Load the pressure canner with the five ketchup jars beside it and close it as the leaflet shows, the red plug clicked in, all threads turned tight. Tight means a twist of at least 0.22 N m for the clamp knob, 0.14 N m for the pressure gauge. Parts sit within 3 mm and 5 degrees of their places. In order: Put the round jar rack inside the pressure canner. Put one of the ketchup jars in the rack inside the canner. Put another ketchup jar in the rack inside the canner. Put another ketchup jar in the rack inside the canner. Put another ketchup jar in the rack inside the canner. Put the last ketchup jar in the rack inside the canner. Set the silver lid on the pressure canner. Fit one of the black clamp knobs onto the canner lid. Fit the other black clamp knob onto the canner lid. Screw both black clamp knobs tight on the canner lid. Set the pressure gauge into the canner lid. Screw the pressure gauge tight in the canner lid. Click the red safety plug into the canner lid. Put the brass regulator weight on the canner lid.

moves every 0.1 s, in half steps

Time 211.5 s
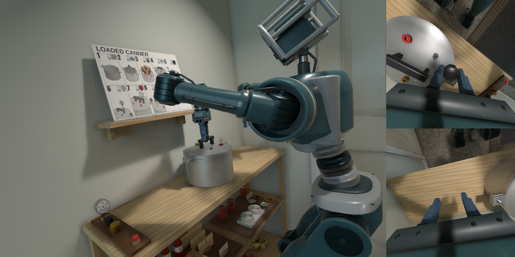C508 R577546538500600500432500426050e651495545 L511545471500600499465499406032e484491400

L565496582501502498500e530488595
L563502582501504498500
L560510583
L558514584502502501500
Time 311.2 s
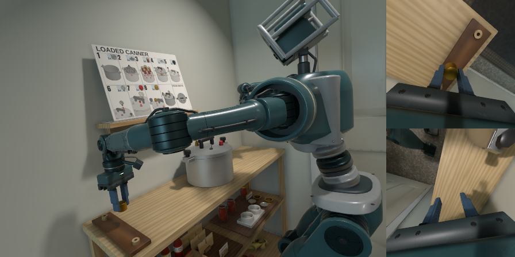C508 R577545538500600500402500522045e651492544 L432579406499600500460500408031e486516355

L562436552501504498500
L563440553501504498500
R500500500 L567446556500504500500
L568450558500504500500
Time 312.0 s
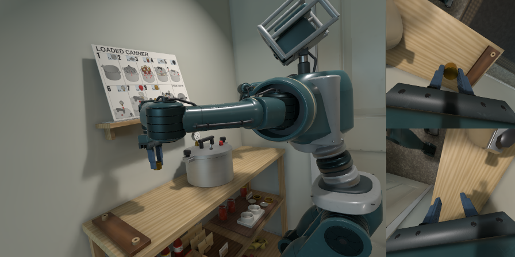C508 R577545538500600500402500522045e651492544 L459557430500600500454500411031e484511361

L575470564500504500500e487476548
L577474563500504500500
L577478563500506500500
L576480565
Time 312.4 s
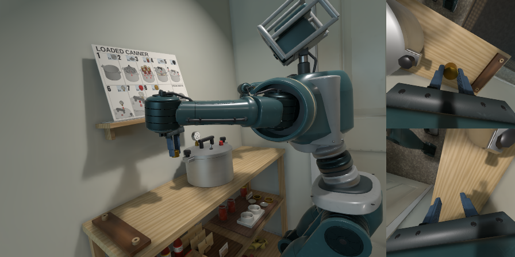C508 R577545538500600500402500522045e651492544 L478551446499600500451499413031e481506372

L576484567500504500500
L576486567500504500500
L578488567501504498500e501480578
L578492566e507482581
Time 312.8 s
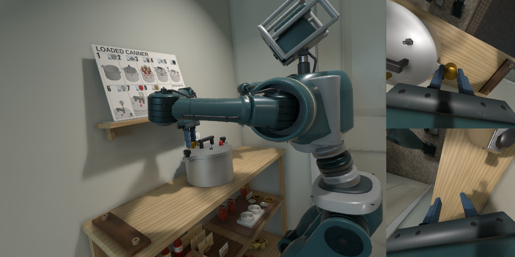C508 R577545538500600500402500522045e651492544 L495548461499600499448499414031e480503389

L576496565500502500500e510486583
L575498564e515490582
L564500557502502501500e518492572
L551502547502504501500e517494555
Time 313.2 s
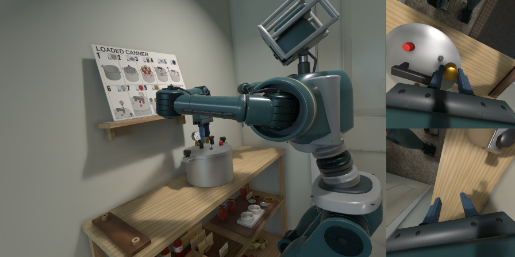C508 R577546538500600500402500522045e651492544 L510547474499600499448499415031e483500407

L529500528
L513500512
hold
hold
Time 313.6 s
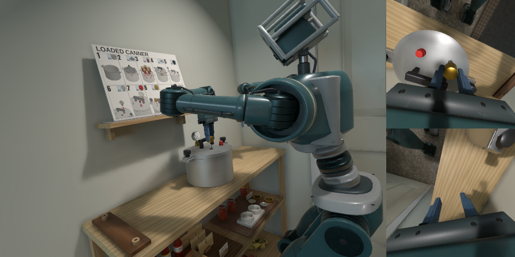C508 R577545538500600500402500522045e651492543 L515548479499600500446499416031e484500412

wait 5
L500500500
L500502500
L500506500502498499500
L500510500
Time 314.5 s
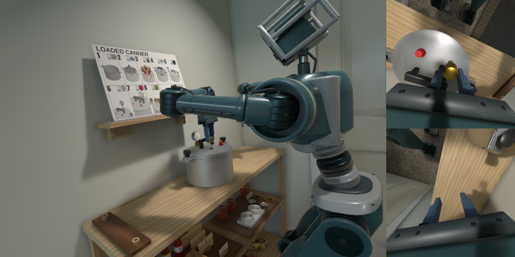C508 R577545538500600500402500522045e651492544 L515548479500600500447500415031e484500411

L500510500
L500510500
L500510500
L500510500
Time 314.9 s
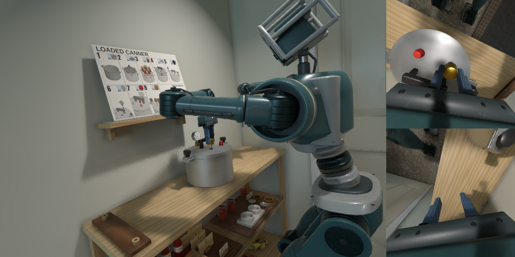C508 R577545538500600500402500522045e651492544 L515551479500600501447501415031e484502411

L500510500
L500510500
L500510500
L500510500
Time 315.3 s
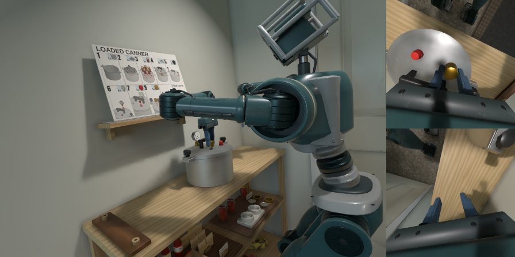C508 R577545538500600500402500522045e651492544 L515553479500600501447501415031e484503411

L500510500
L500508500
L500504500
L502502501
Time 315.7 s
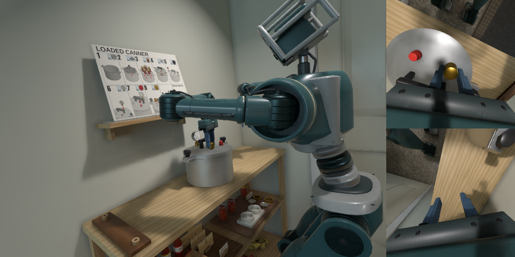C508 R577545538500600500402500522045e651492544 L515555479500600501447501415031e483504411

hold
hold
hold
L500500500500500500517
hold
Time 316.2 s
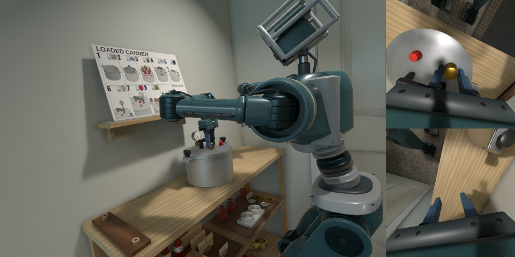C508 R577545538500600500402500522045e651492544 L515555479500600501447501415038e484504411

hold
hold
hold
hold
L497478495
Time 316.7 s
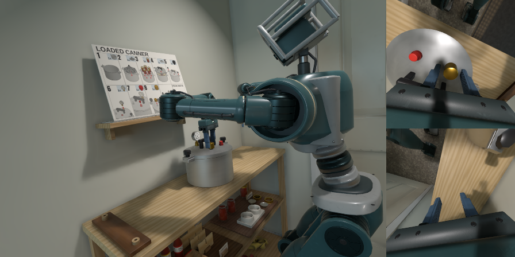C508 R577545538500600500402500522045e651492544 L515555479500600501447501415048e484504411

L491456489500502500500
L477446472500504500500
L462446453500506500500
L449460434501506498500
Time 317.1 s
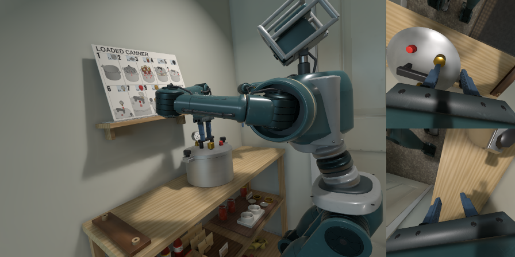C508 R577545538500600500402500522045e651492544 L510545473500600501445501417048e482500404

L440476423501508498500
L435488418498510499500e491504407
L436492416498510501500e497506407
L436496416498508499500e503512409
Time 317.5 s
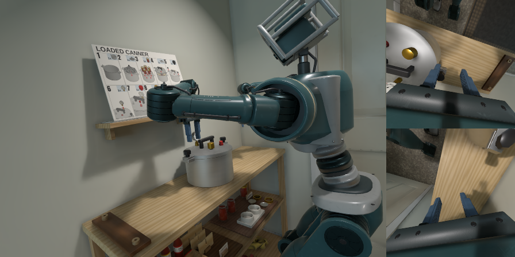C508 R577545538500600500402500522045e651492544 L495541453500600501438501421048e480501383

L436500416498508499500e508514411
L435500418498508499500
L436500420500508500500
L442500428499506502500
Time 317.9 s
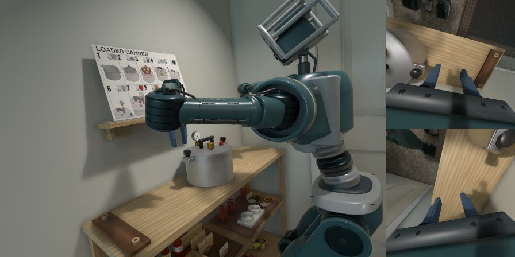C508 R577545538500600500402500522045e651492544 L481541435500600501434501425048e483505364

L455500440498504501500
L473500465498502499500
L486500485
hold
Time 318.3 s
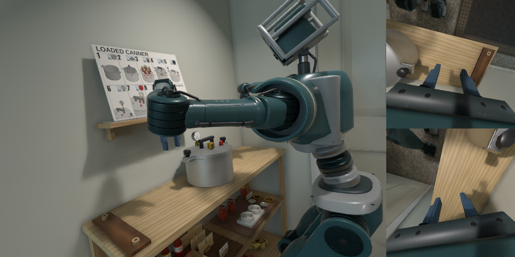C508 R577545538500600500402500522045e651492544 L476541428500600500433501426048e486507356

hold
hold
hold
hold
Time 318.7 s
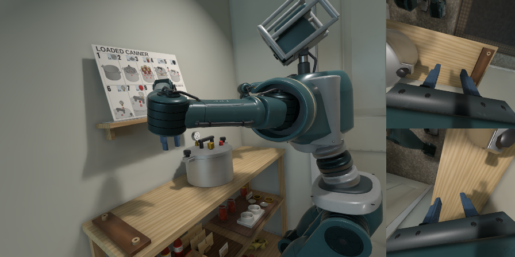C508 R577545538500600500402500522045e651492544 L476541428500600500433500426048e486507356

hold
hold
hold
hold
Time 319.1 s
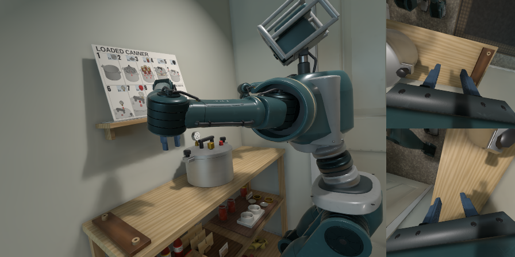C508 R577545538500600500402500522045e651492544 L476541428500600500433500426048e486507356

done
